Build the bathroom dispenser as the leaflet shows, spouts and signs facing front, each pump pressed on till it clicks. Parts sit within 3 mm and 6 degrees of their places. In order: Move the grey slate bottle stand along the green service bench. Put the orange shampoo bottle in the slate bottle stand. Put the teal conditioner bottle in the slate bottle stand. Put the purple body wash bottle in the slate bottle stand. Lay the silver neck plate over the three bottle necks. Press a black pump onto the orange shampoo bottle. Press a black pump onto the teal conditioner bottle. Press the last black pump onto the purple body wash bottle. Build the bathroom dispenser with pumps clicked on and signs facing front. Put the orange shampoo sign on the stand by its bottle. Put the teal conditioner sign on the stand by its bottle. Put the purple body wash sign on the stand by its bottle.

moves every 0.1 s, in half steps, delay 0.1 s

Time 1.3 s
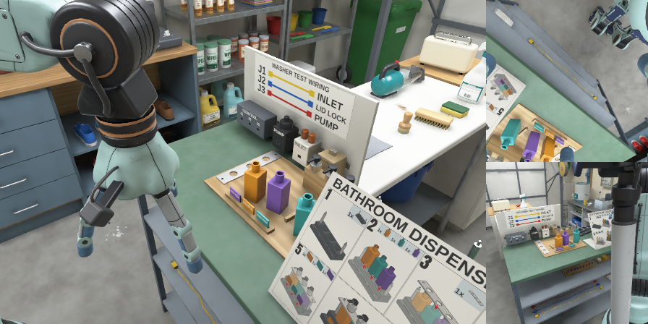C535 R469587329501600500423501563142t500418647i571541647m429541647e383530340

hold
R500494500
R500480500e499480498
R501462502e499460498
R504450503502500499500e498448496
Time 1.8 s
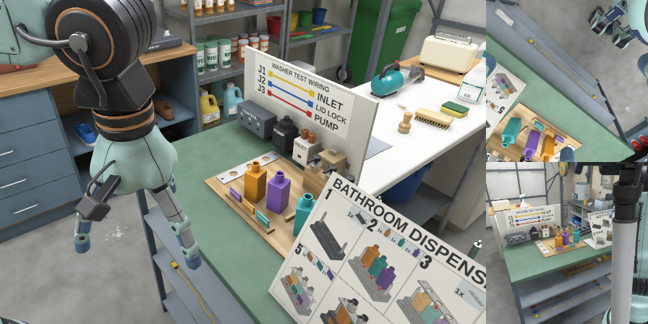C535 R469584328501600500423501563142t500418647i571541647m429541647e383529340

R504448503e500450496
R500454500e498452496
R500462500e498454496
R500472500e499456494
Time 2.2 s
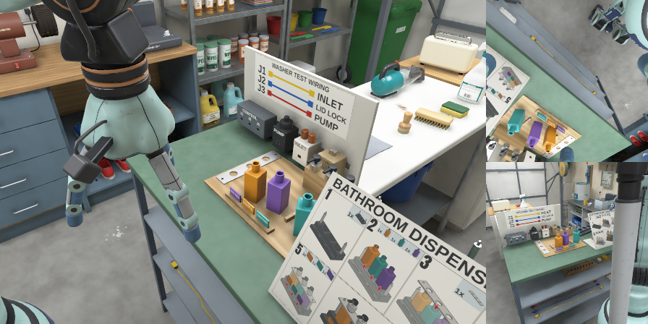C535 R469573329501600501423500563142t500418647i571541647m429541647e383517339

R500488500498500501500e498468496
hold
R496502497498500501500
hold
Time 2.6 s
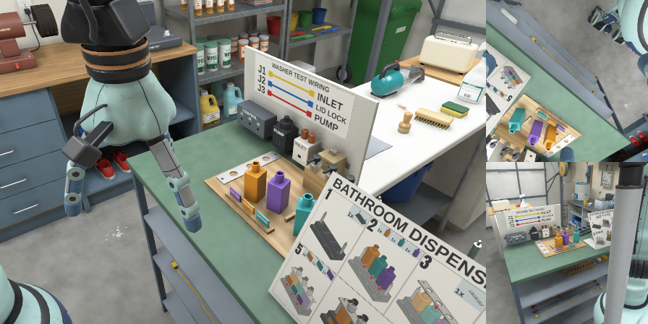C535 R470571329501600500423500563142t500418647i571541647m429541647e382510338

R498496496
hold
B501499500
B502495500
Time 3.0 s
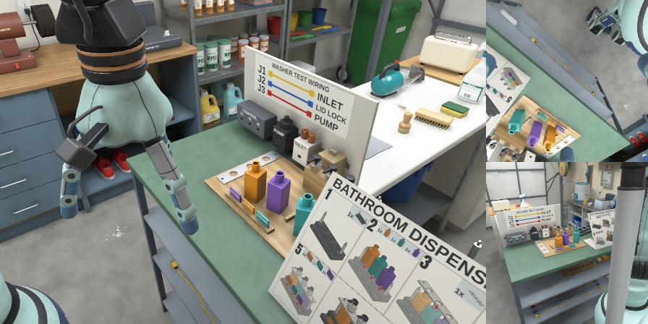C535 R469570329501600500423501563142t500418647i571541647m429541647e382511338

B503491500
B504487500
B505483500
B506479500
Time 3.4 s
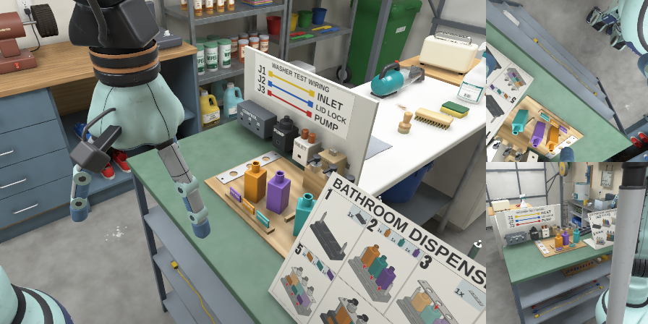C535 R473570327501600500423501563142t500418647i571541647m429541647e386511337

B508475500
B509473501
B510470501
B510468500
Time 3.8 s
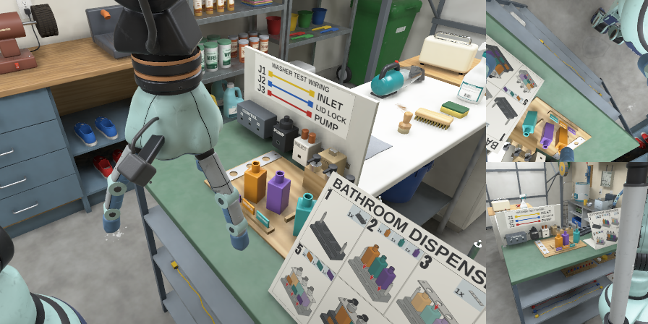C535 R484570323501600500422501563142t500418647i571541647m429541647e396511333

B511467500
B511465500
B511463500
B512462501
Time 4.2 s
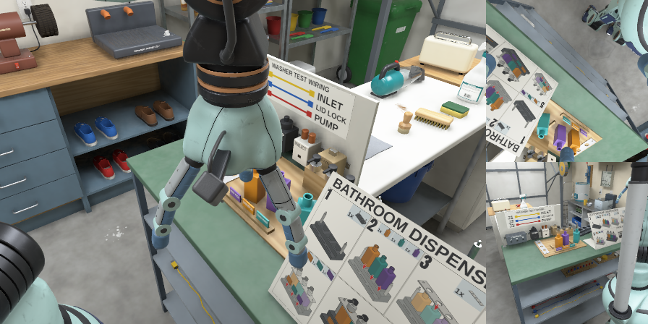C535 R499570317501600500423501563142t500418647i571541647m429541647e411511328

B512463501
B512463500
B512464500
B511466500
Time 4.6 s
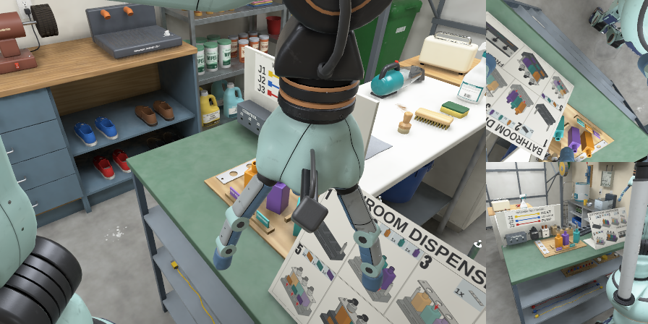C535 R516570311501600500422501563142t500418647i571541647m429541647e427511321

B510467500
B509470501
B509472501
B508475500
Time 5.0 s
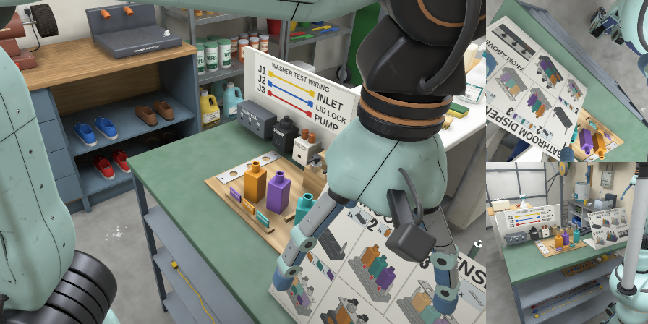C535 R529570305501600500422501563142t500418647i571541647m429541647e441511316

B507479500
B506482500
B504486500
B503490500
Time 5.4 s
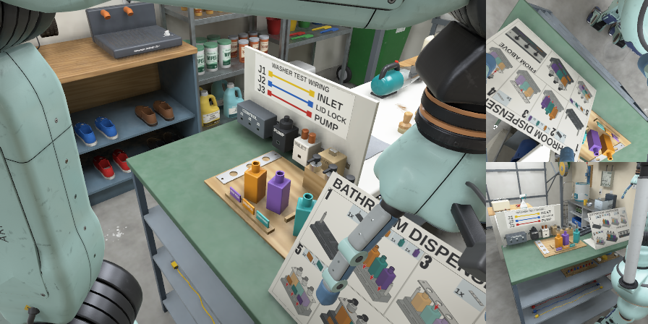C535 R538570302501600500422501563142t500418647i571541647m429541647e451511312

B502494500
hold
hold
hold
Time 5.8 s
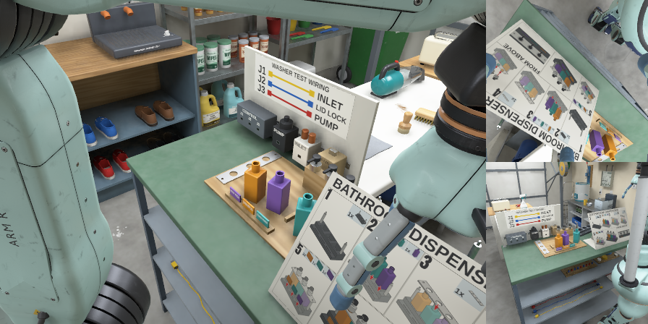C535 R541570301501600500422501563142t500418647i571541647m429541647e454511311

hold
hold
hold
hold
R513506522500504500500t500502500i498499500m502499500
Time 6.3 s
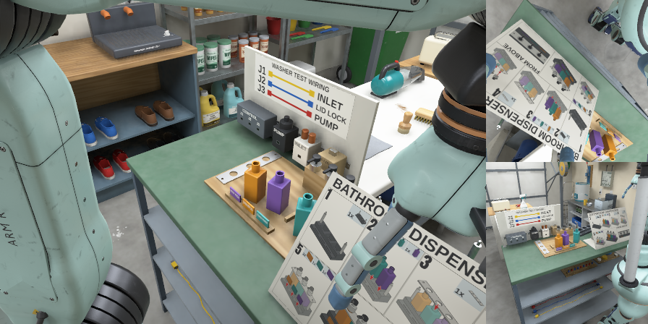C535 R540570301501600500422501563142t500418647i571541647m429541647e454511311

R530512543500508500500t500512500i490494500m510494500
R544520563500518500500i490494500m510494500
R550528574500528500500t500510499i491495499m509495499
R551530575500534500500t500506499i491495499m509495499
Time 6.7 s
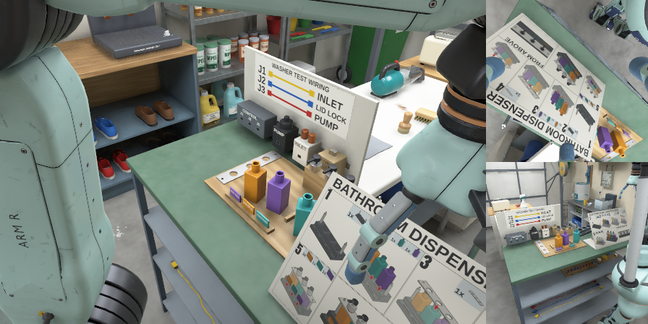C535 R545572307501600500425501567132t500426647i564537647m436537647e459511310

R548530570502536499500t500505500i496498500m504498500
R544530563502536499500t500505500i496498500m504498500
R541526560502536499500t500499501i493496501m507496501
R539524557501538497500t500511501i477487499m523487499
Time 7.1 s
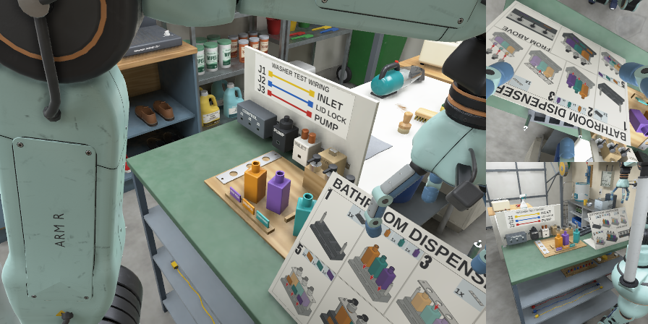C535 R556578323500600499445501583112t500435646i555532647m445532647e471513313

R535526554501538497500t500501500i497498500m503498500
R535524552502536499500t500501499i507504499m493504499
R536522551500534500500i512507500m488507500
R536524551500534500500
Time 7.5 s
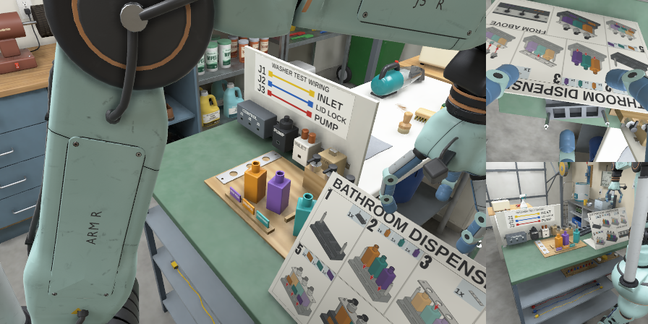C535 R565585337501600499474501597097t500439647i547527647m453527647e481516317

R535524552502536499500
R535524552502536499500
R535526552502536499500
R535528554502536499500
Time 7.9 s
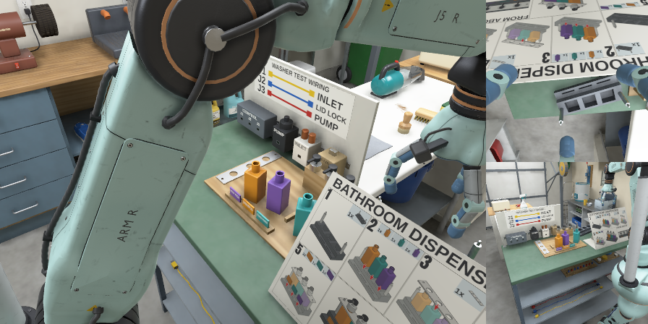C535 R573590349500600499501501600106t500439646i553531647m447531647e491521322

R537528553501536497500
R538532555499536498500
R540538558500536500500
R542546562502534499500
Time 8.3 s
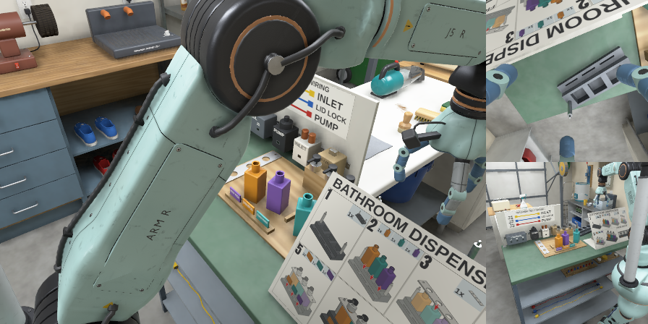C535 R582596361500600499529501596107t500439646i553531647m447531647e501528329

R545554565502534499500
R546560566502534499500
R544568567501530497500
R542578562501520497500
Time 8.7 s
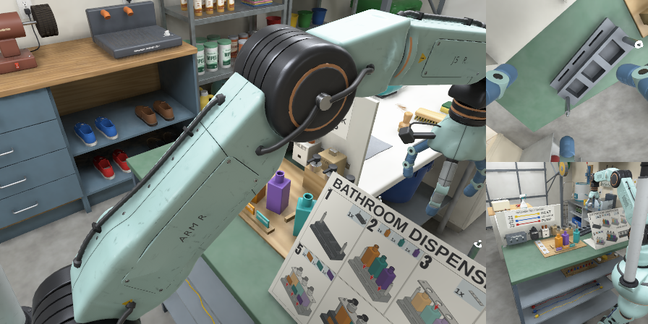C535 R591608375499600500554501584107t500439646i553531647m447531647e514541338

R539584557502512499500
R535590549502506499500
R529596541
R522600531
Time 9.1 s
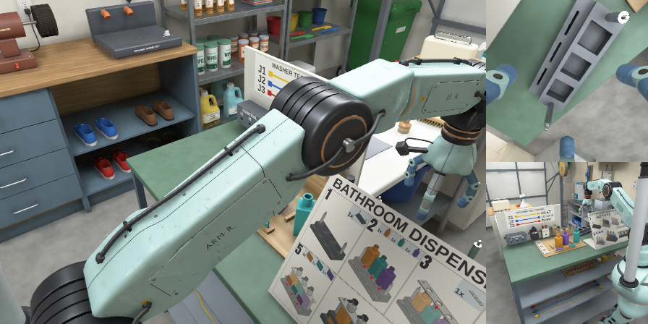C535 R600626387499600500563501578107t500439646i553531647m447531647e524560347

R515602522
R509586513
R505568506
R503536501
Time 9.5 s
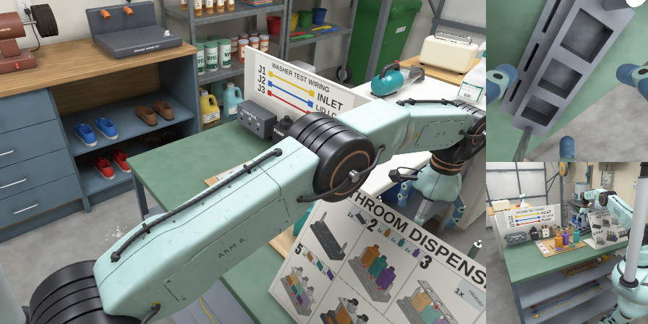C535 R604647393500600500563500578107t500439646i553531647m447531647e529574351

R499512498
hold
hold
R505520497500502500500
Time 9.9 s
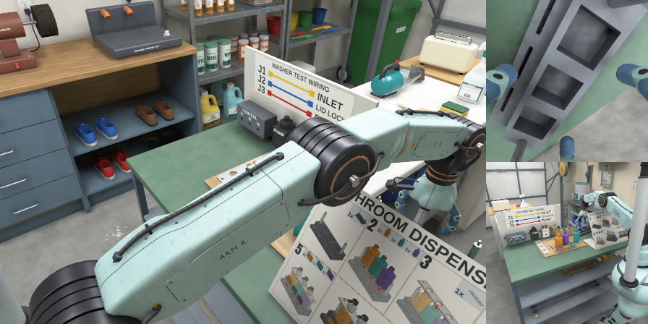C535 R604652393500600500563500578107t500439646i553531647m447531647e529575351

R511540495
R509546496
R504538498
R500522500
